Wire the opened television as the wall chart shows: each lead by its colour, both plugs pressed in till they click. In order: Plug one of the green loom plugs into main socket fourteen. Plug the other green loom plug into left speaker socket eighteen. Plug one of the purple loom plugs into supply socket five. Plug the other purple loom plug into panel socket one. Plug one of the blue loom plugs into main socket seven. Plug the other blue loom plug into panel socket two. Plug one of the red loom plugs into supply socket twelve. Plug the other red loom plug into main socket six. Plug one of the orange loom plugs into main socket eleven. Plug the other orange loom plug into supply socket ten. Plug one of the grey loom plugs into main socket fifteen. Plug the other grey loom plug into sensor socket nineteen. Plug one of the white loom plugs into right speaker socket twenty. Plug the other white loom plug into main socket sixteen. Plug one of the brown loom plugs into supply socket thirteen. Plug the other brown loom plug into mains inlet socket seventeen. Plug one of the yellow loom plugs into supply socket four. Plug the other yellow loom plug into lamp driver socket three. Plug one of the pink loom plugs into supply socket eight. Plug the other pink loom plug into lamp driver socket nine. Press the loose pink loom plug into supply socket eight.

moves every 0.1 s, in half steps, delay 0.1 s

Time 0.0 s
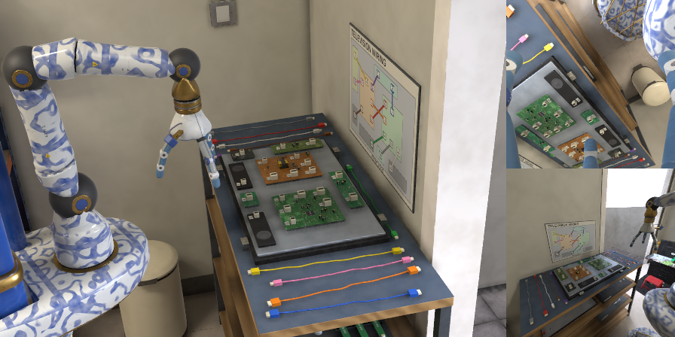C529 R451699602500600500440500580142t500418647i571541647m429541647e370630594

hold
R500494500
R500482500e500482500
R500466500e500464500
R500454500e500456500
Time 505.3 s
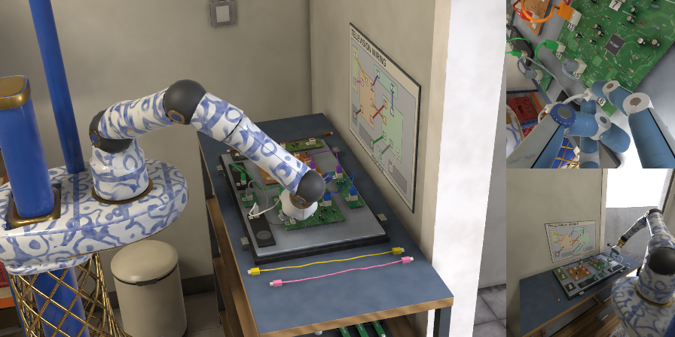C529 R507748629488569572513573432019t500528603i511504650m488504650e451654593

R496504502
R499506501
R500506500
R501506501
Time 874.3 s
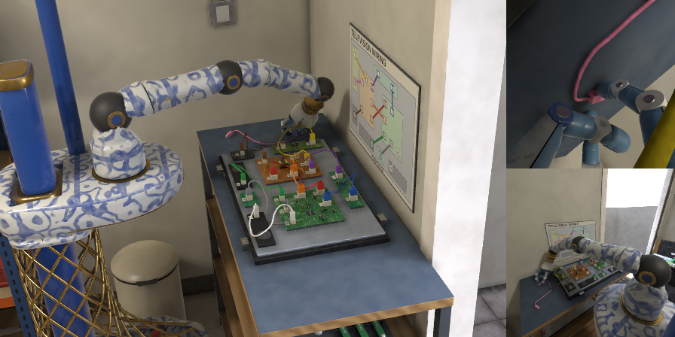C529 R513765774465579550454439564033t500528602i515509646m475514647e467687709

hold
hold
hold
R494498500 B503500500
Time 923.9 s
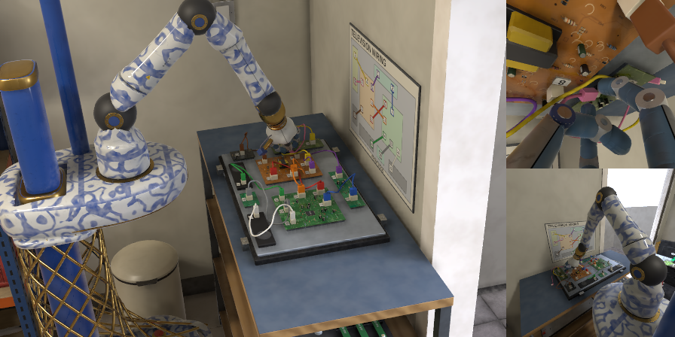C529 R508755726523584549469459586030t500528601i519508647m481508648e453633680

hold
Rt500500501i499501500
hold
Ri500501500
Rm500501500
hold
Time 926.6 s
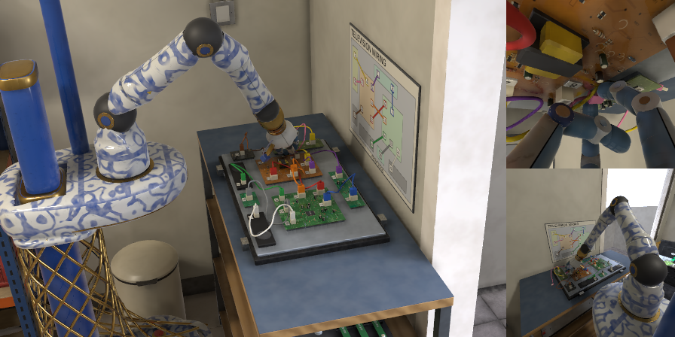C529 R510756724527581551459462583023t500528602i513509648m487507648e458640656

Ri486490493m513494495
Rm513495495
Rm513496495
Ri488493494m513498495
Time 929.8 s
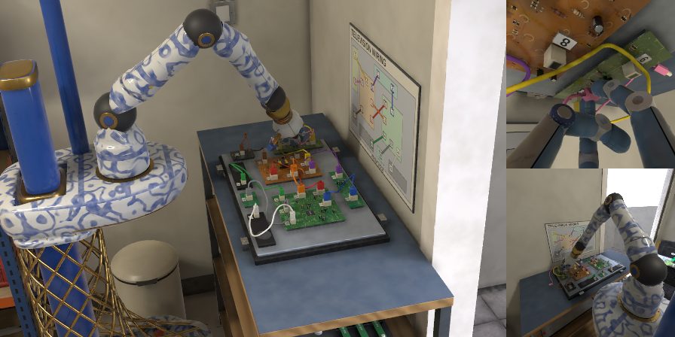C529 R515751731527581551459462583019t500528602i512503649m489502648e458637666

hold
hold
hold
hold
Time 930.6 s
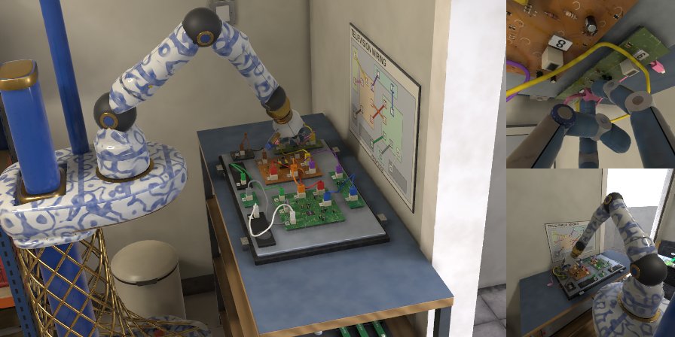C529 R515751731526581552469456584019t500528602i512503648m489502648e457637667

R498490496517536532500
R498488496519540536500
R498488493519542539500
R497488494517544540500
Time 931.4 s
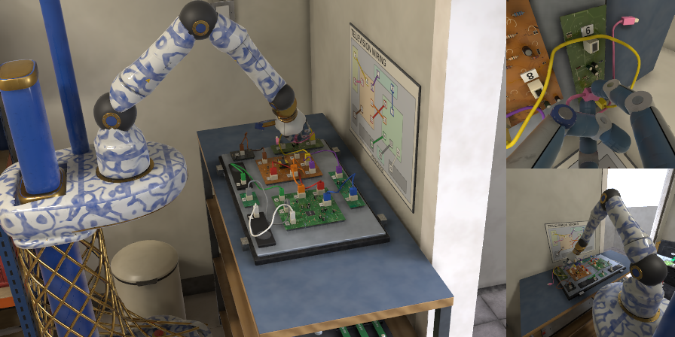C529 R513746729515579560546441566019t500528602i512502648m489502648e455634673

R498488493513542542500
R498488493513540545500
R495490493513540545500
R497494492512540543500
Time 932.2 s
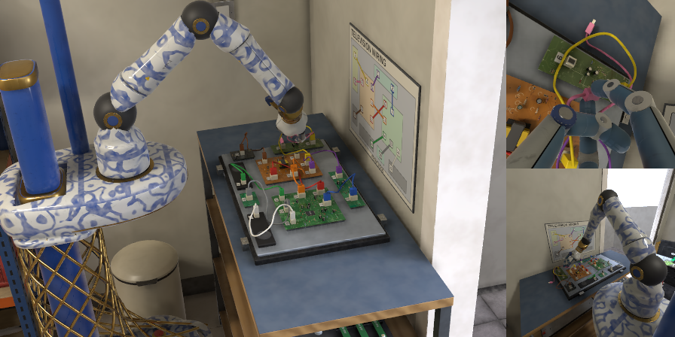C529 R511743725502574568599491506019t500528602i512502648m489502648e456636676

R494500486506538546500
R492500485506538546500
R491500486505538548500
R494500486505536548500
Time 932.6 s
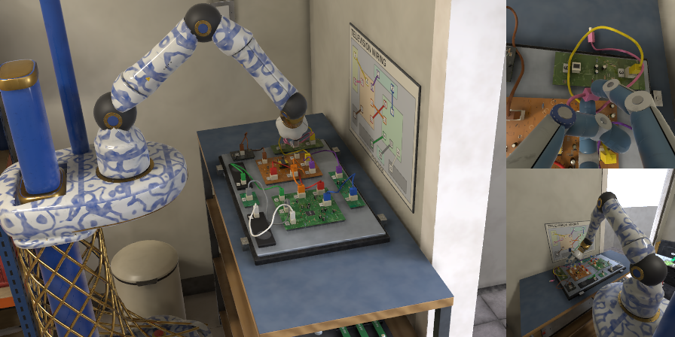C529 R510743722497570571593527477019t500528602i512502648m489502648e458637675

R495500487505536548500
R494500486504536549500
R491500486502536551500
R492500485501534550500
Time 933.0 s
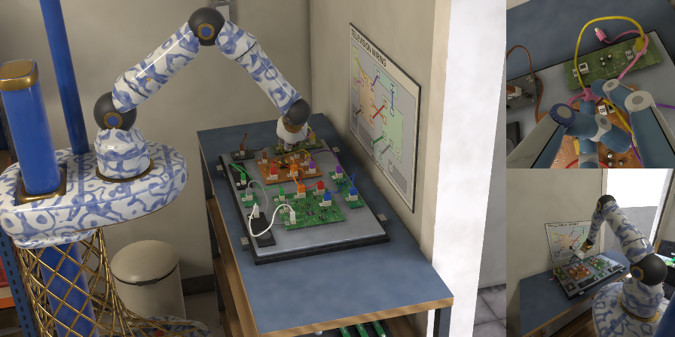C529 R508743719492567574572556458019t500528602i512502648m489502648e459639675

R494500486501534550500
R494502486501534550500e512516505
R494500489499528545500
R495500490500524538500
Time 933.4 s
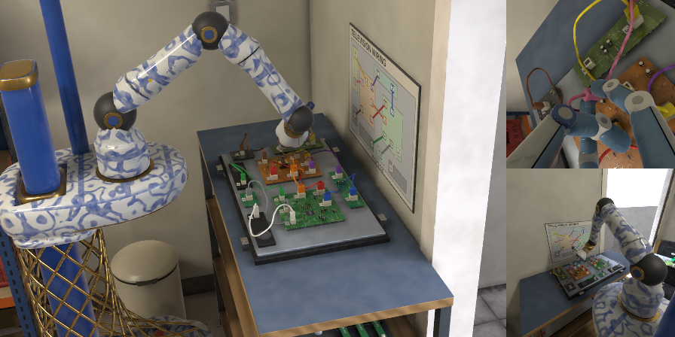C529 R507743716487562577533576444019t500528602i512502648m489502648e462642675

R497500492500518527500
R497500494499510516500
R497500497500504508500
hold
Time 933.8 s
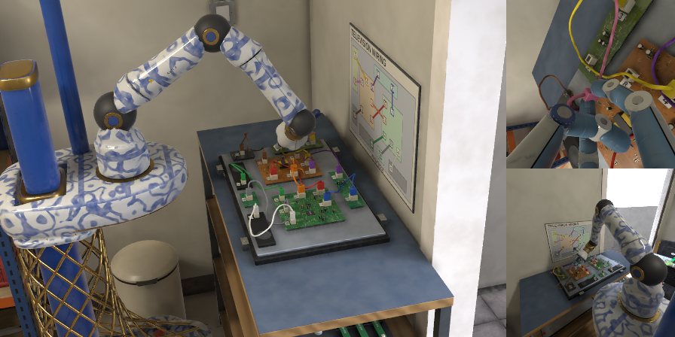C529 R506743715484560578512580441019t500528602i512502648m489502648e463644675

hold
hold
hold
hold
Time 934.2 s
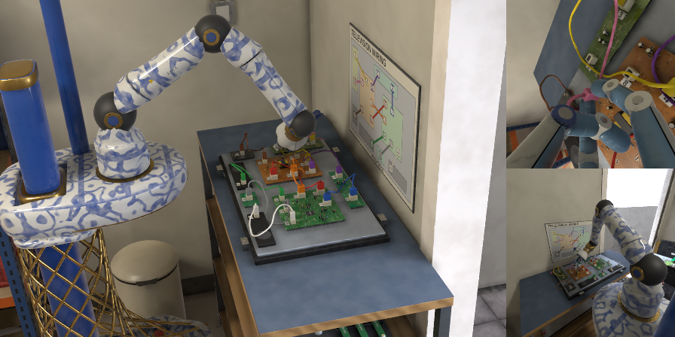C529 R506743715484560579511580441019t500528603i512502648m489502648e463644675

hold
hold
hold
hold
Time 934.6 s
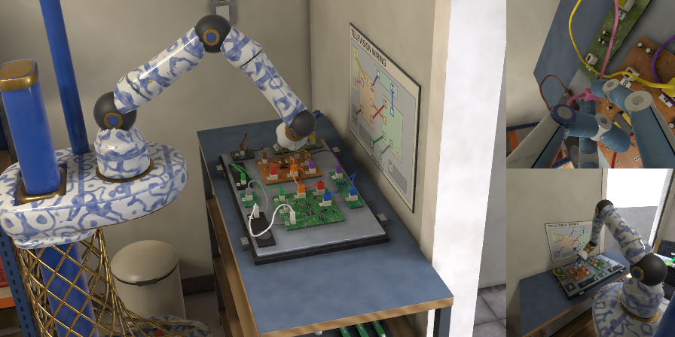C529 R506743715484560579511580441019t500528602i512502648m489502648e463644675

hold
hold
hold
hold
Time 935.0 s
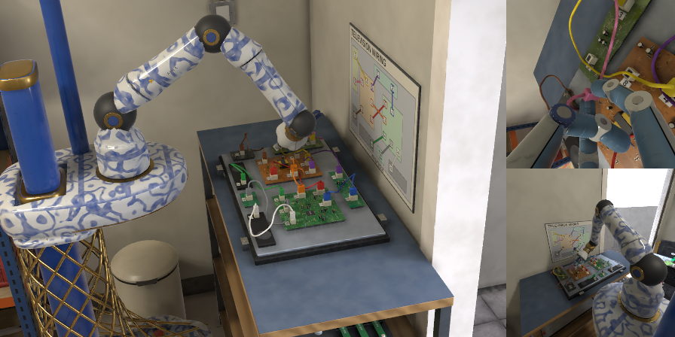C529 R506743715484560579511580441019t500528602i512502648m489502648e463644675

R500494503
R502486504497500500500
R503474506
R503464508496500499500
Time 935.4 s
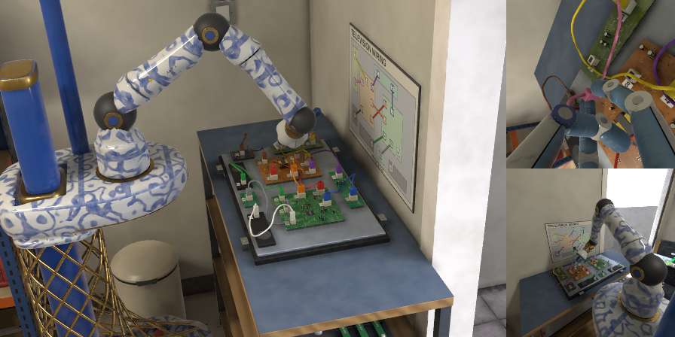C529 R506740715484561578511579440019t500528602i512502648m489502648e461642676

R505452513496500499500
R506438517494500497500
R508424521493500499500
R508414524493500499500
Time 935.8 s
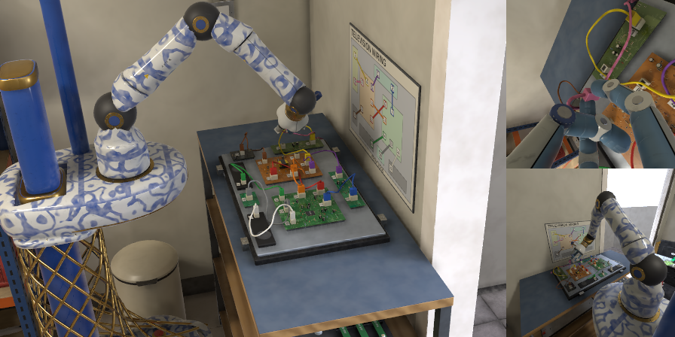C529 R508727719485565575512576437019t500528602i512502648m489502648e455634679

R511402526490500499500
R511392529489500498500
R511382532489498498500
R511378535489498498500
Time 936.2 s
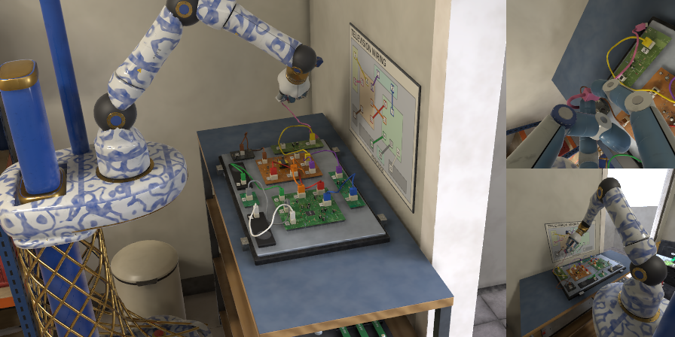C529 R510706724486570570513571431019t500528603i512502648m489502648e447627681

R506386541489500498500
R499396548489500498500
R491410557487500499500
R486422566486500498500
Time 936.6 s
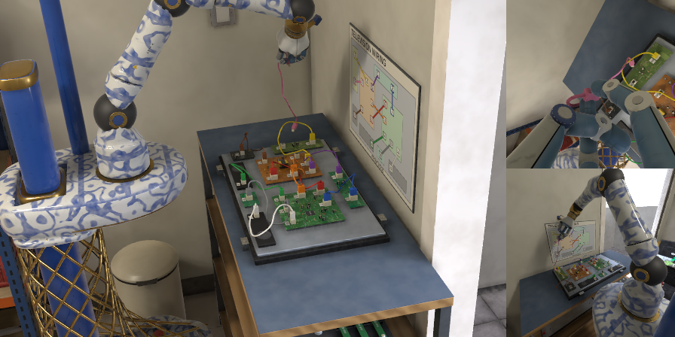C529 R511682734487577563515564425019t500528602i512502648m489502648e439622685

R481436574487500496500
R472452580487500496500
R468474585486500498500
R464490589486500498500
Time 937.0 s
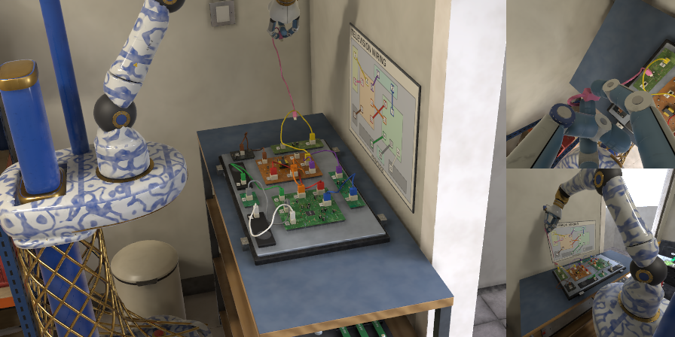C529 R505670750489584554516555418019t500528602i512502648m489502648e435621691

R463508591487500496500
R461520589490500496500
R464526581490500496500
R469528572491500498500
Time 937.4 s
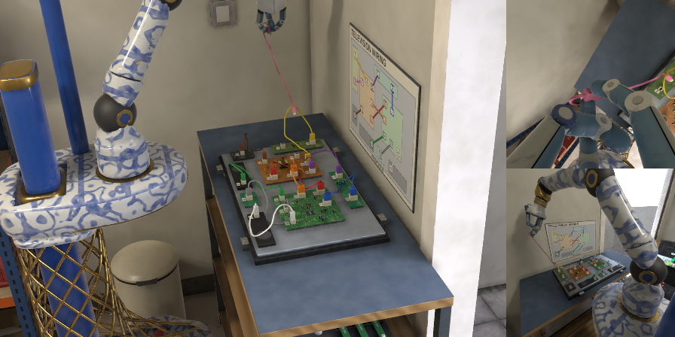C529 R497673770491589545518546413019t500528602i512502648m489502648e433623700

R474528561493500499500
R481528550493500499500
R486524539496500499500
R490522529499500499500e494510524
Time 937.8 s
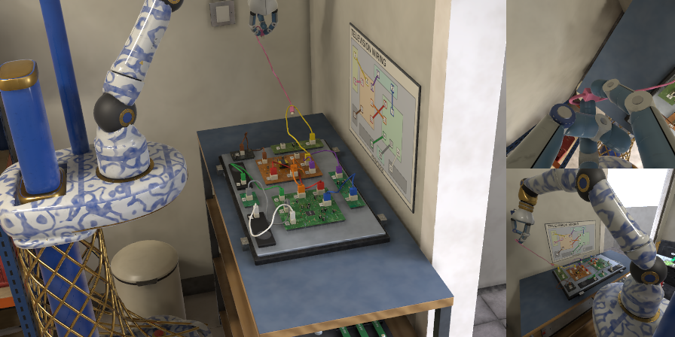C529 R492679782491592539518540410019t500528602i512502648m489502648e432626709

R494516519499500499500e495508520
R496510513
hold
hold
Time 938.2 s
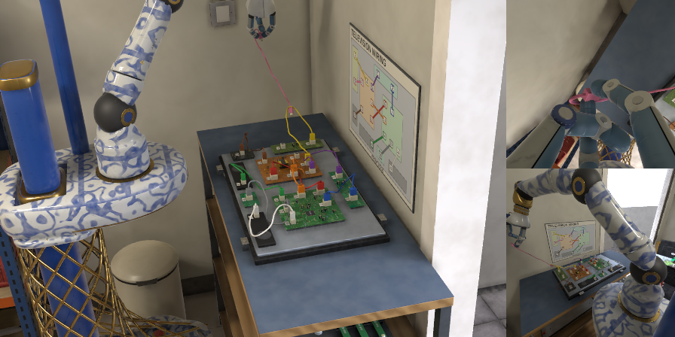C529 R491682786492592538518539410019t500528603i512502648m489502648e431628712

hold
hold
hold
R500502497
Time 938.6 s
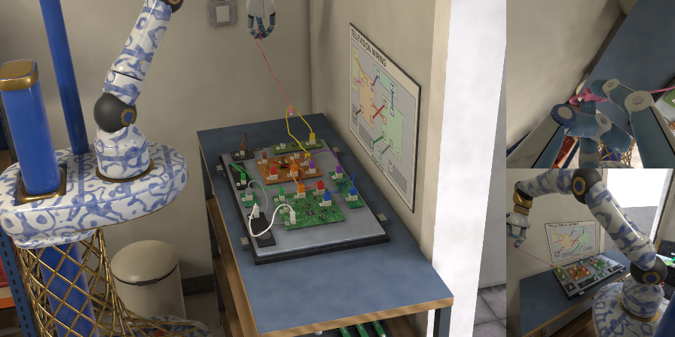C529 R491682786492592538518539410019t500528602i512502648m489502648e431628712

R500508494
R502514491
R502520489
R504528484
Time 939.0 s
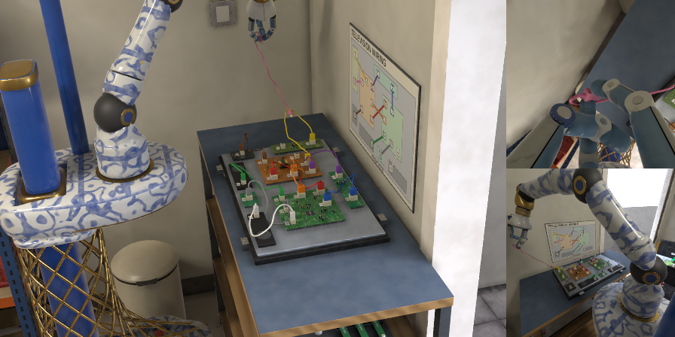C529 R491685785492592538518539410019t500528602i512502648m489502648e431628712

R502532483497500500500
R502528489
R501524496
R500516500
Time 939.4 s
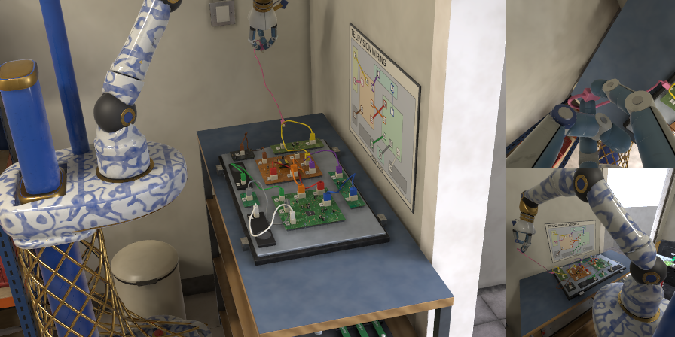C529 R491691782492592537518538409019t500528602i512502648m489502648e431627711

R499510504
R498504509
R499500507
R499498504
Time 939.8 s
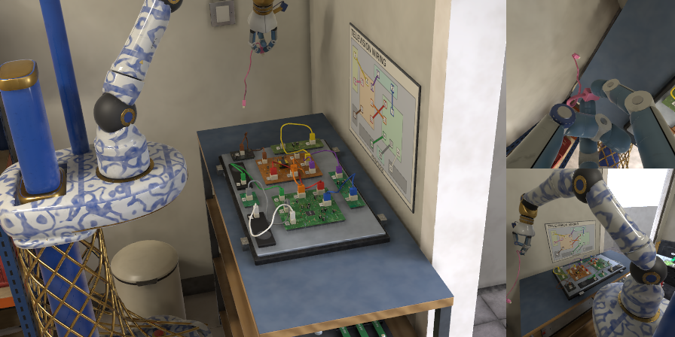C529 R491693784492592537518538409019t500528602i512502648m489502648e431628712

hold
R500498500
hold
hold
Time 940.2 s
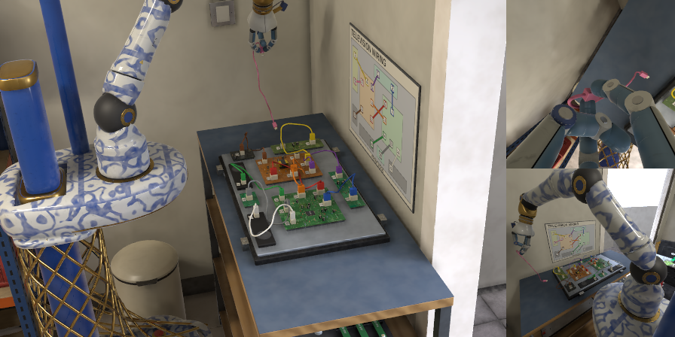C529 R491693784492592537518538409019t500528602i512502648m489502648e431628712

hold
hold
hold
hold
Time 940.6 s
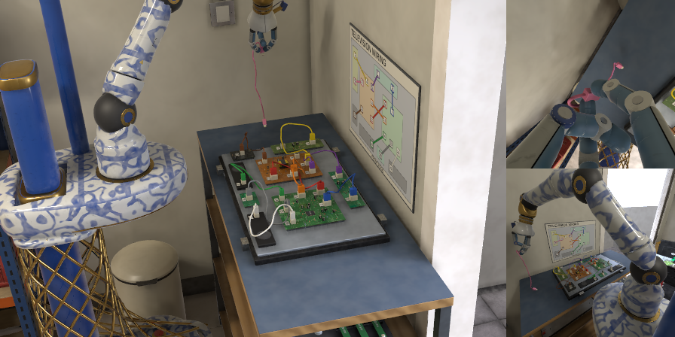C529 R491693784492592537518538409019t500528602i512502648m489502648e431628712

hold
hold
hold
hold
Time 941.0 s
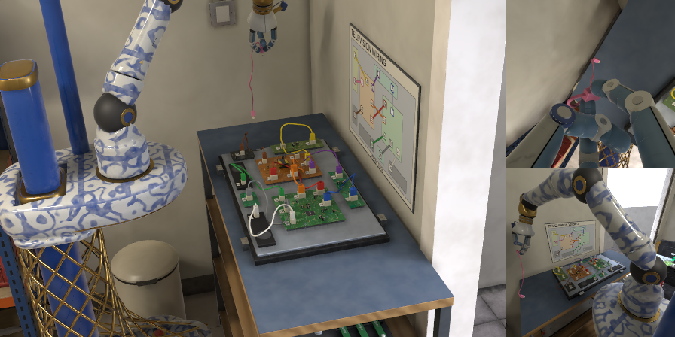C529 R491693784492592537518538409019t500528602i512502648m489502648e431628712

hold
hold
hold
hold
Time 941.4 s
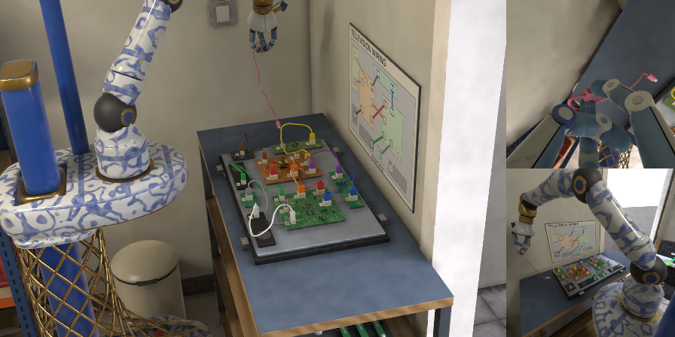C529 R491693784492592537518538409019t500528602i512502648m489502648e431628712

hold
hold
hold
hold
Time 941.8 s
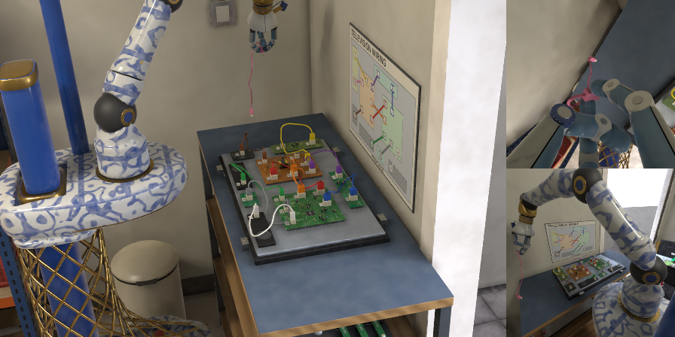C529 R491693784492592537518538409019t500528602i512502648m489502648e431628712

hold
hold
hold
hold
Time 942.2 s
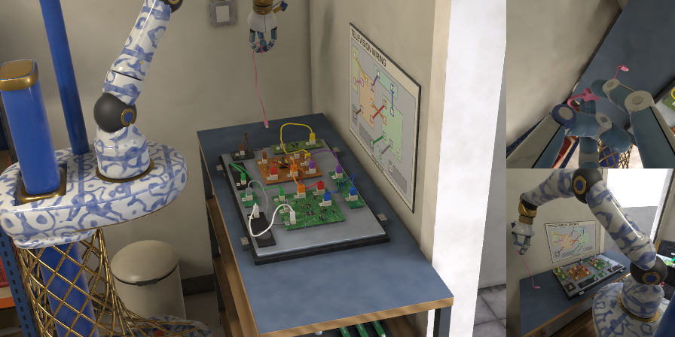C529 R491693784492592537518538409019t500528603i512502648m489502648e431628712

hold
hold
hold
hold
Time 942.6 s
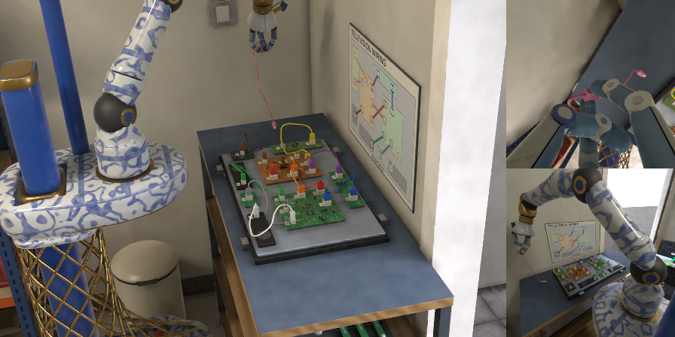C529 R491693784492592537518538409019t500528602i512502648m489502648e431628712

hold
hold
hold
hold
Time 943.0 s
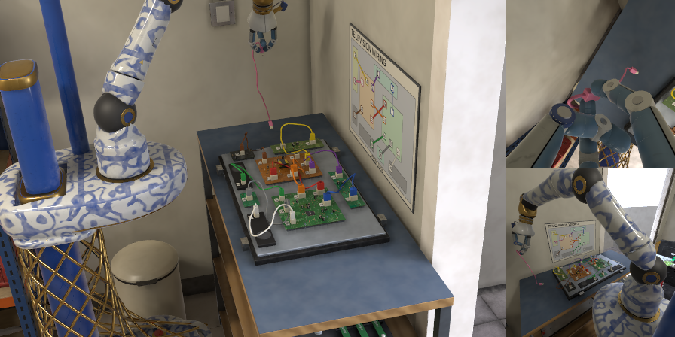C529 R491693784492592537518538409019t500528602i512502648m489502648e431628712

hold
hold
hold
hold
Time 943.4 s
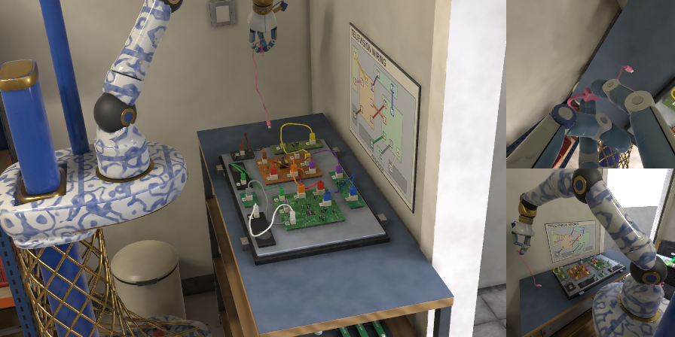C529 R491693784492592537518538409019t500528602i512502648m489502648e431628712

hold
hold
hold
hold
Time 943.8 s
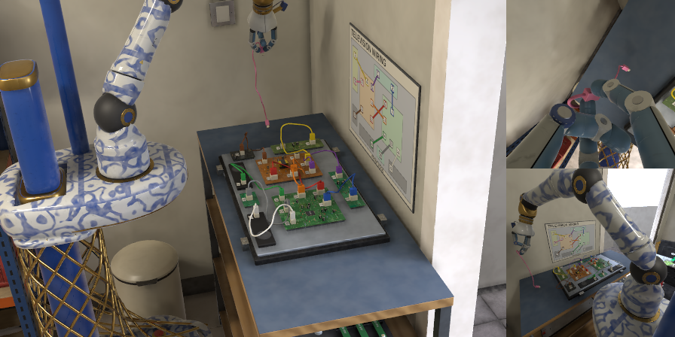C529 R491693784492592537518538409019t500528602i512502648m489502648e431628712

hold
hold
hold
hold
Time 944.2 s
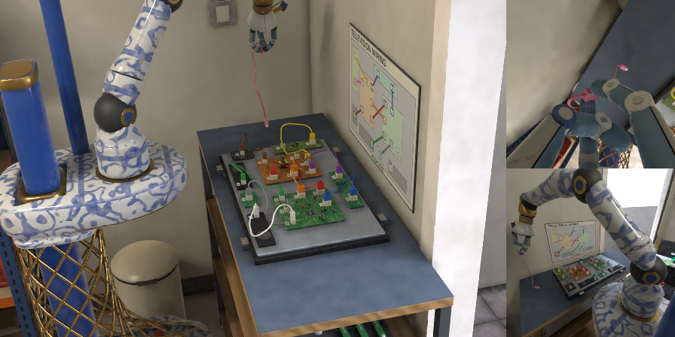C529 R491693784492592537518538409019t500528603i512502648m489502648e431628712

hold
hold
hold
hold
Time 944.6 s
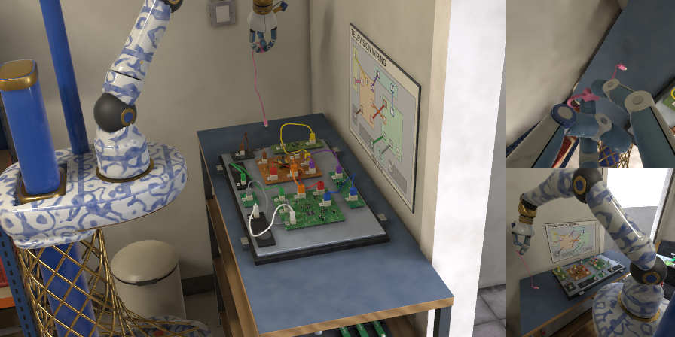C529 R491693784492592537518538409019t500528602i512502648m489502648e431628712

hold
hold
hold
hold
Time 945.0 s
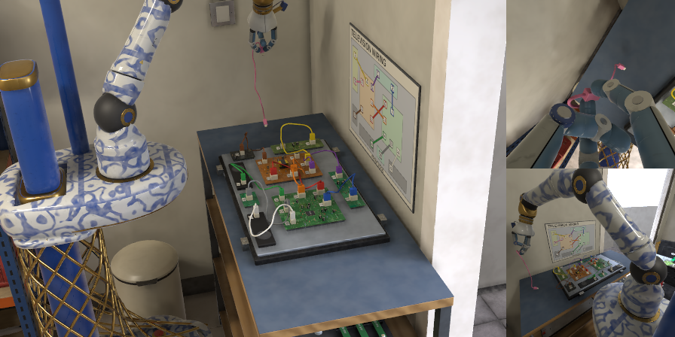C529 R491693784492592537518538409019t500528602i512502648m489502648e431628712

hold
hold
hold
hold
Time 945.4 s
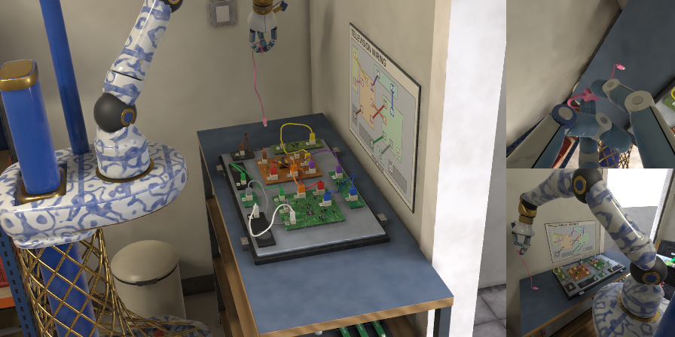C529 R491693784492592537518538409019t500528602i512502648m489502648e431628712

hold
hold
hold
R497500500501502501500
R493502502501504501500
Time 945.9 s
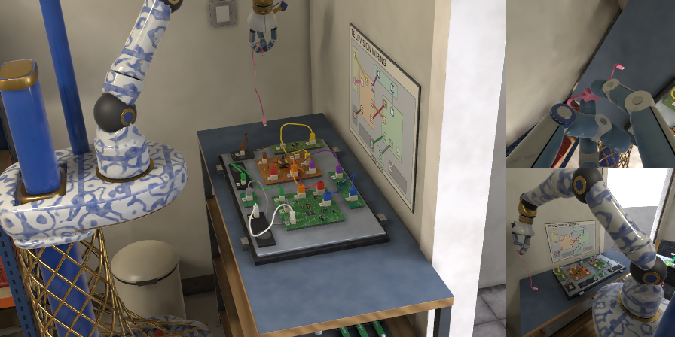C529 R491693784492592537518538409019t500528602i512502648m489502648e431628712

R487504505500508503500
R481504509499510504500
R477506514497514506500
R471508514499518507500
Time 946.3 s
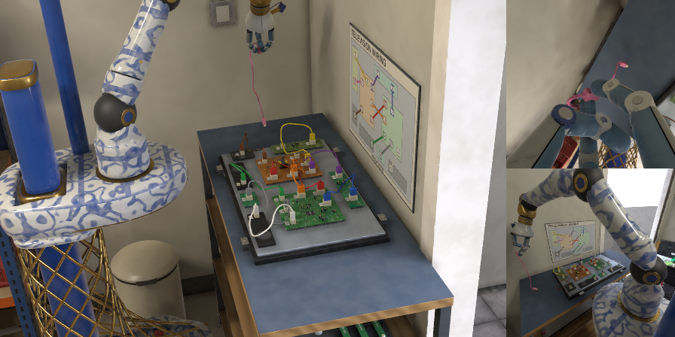C529 R488694785492592538513539409019t500528602i512502648m489502648e429627712

R467510516499520507500
R465512514498520509500
R469516510498518509500
R477518501499516507500
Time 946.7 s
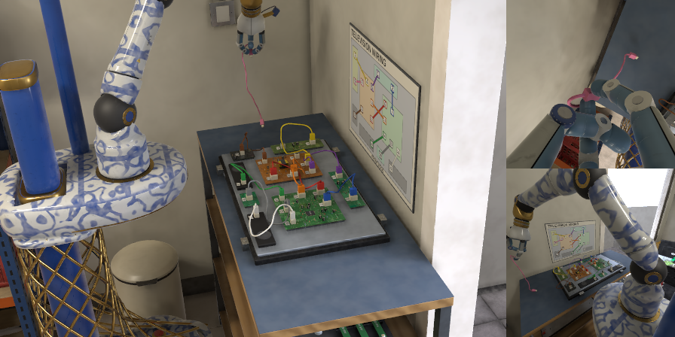C529 R481696788492592538497537407019t500528602i512502648m489502648e425625713

R485518486502512504500
R493516475503506503500
R501518460504502501500
R509518451507498501500
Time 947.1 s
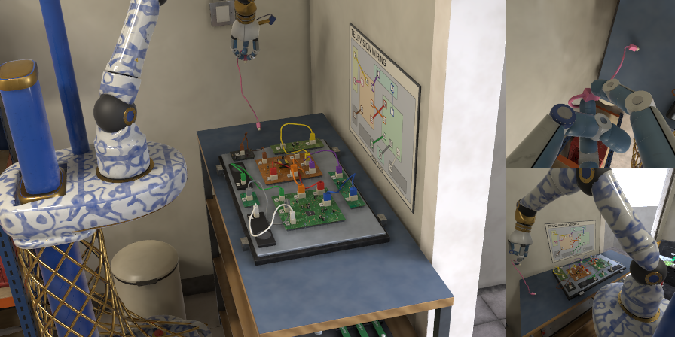C529 R478701785492592539487538409019t500528603i512502648m489502648e422622709

R513514441508494500500
R517514434511490497500
R518516430514488497500
R521518430514486497500
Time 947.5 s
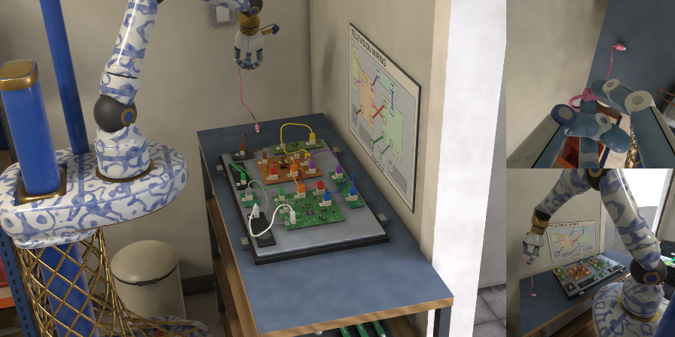C529 R480704774491589545491544411019t500528602i512502648m489502648e423619703

R521520430515486495500
R520522431517486496500
R517522437517488496500
R514522443514490497500
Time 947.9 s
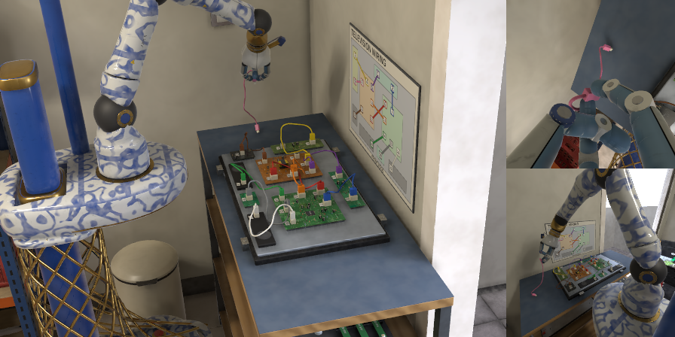C529 R485708758489583555501555417019t500528602i512502648m489502648e426618695

R514518453511490497500
R510512463508492497500
R507510474506496500500
R505506486503498500500
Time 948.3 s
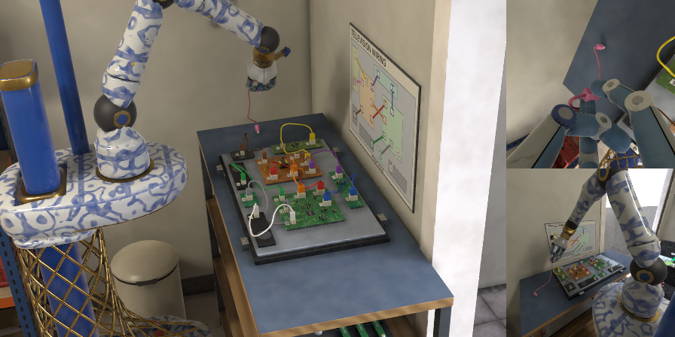C529 R488712748487578561509562422019t500528602i512502648m489502648e430619691

R503502494501498499500
hold
hold
hold
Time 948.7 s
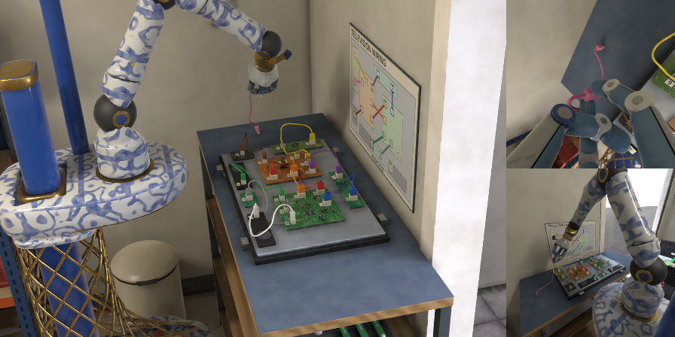C529 R489713746487577563510564424019t500528602i512502648m489502648e432619690

hold
hold
hold
hold
